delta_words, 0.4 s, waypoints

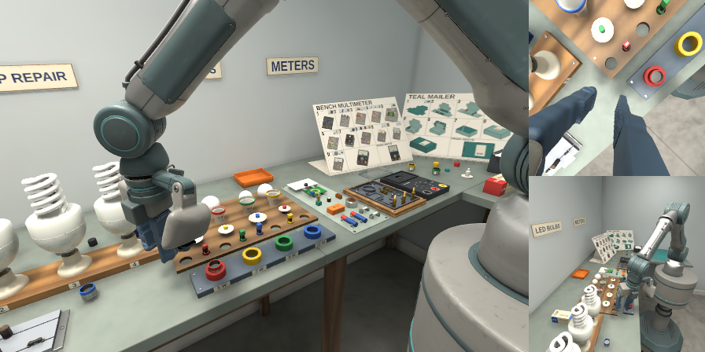R -203 304 400, -4 99 12, 83 10 -55, 33. Base. Camera 385, -2 37 93, 100 6 0

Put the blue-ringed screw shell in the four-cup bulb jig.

R left 68 up 2 near 3 tipaway 14 ccw 20 tipright 5 B500500500
